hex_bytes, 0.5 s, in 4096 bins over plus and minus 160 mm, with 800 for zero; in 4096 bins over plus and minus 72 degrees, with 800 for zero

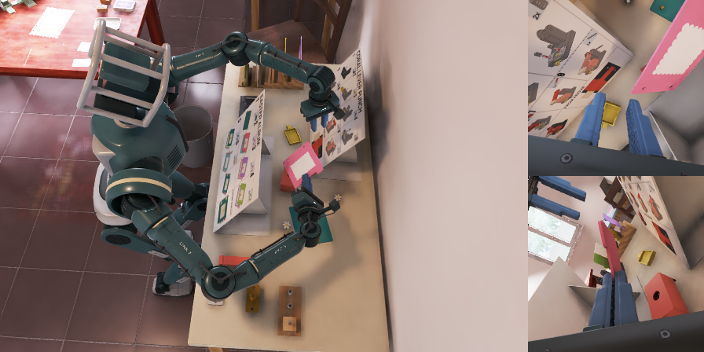R 154 1181 728, 2 12 99, 65 75 -11, 1. L 194 1101 880, 9 100 0, -91 8 -41, 26. Base. Camera 1354, 1 85 53, 100 -2 0

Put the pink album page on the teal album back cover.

732AF037B79A855A28FEE82A7F87EC80D7F97F3C46800800800
